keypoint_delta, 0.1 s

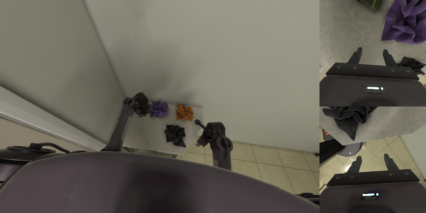R 269 703 187, 0 100 0, 71 0 71, 68. L -109 714 374, 0 100 1, 99 0 10, 63. Base. Head 9 57. Camera 1598, 0 84 54, 100 0 0

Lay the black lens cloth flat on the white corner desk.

R493502501506499495495499505 L514500487496499486505499510 B500500500
